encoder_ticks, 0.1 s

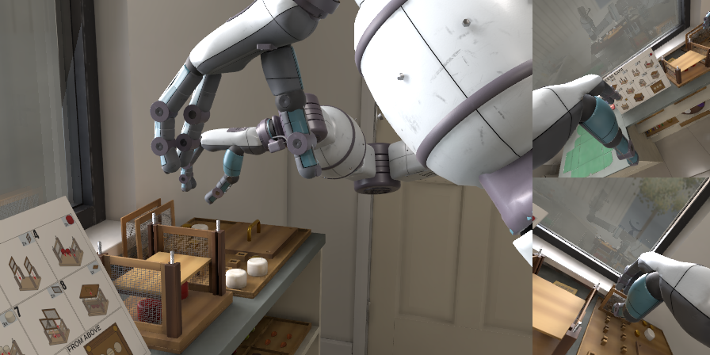R joints 91 31 -61 123 13 -96 66, 752 -17 221, 46 -1 -89, 89 -2 46, 30, tips 21 33 153, 33 83 155, 9 83 154. L joints 11 79 66 121 90 -102 19, 459 546 410, 0 1 -100, -100 2 0, 119, tips 21 14 152, 30 -130 154, 6 -130 154. Torso joints 428. Base. Camera 230 1171 543, 30 -93 -23, -95 -31 0
3089,2403,1355,3444,2199,960,2802,30,21,33,153,33,83,155,9,83,154,2168,2943,2797,3419,3075,883,2270,119,21,14,152,30,-130,154,6,-130,154,428,0,0,2048

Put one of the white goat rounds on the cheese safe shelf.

3111,2439,1431,3360,2406,967,2719,34,21,31,153,33,85,155,9,85,154,2168,2944,2797,3419,3075,883,2270,119,21,14,152,30,-130,154,6,-130,154,427,0,0,2048
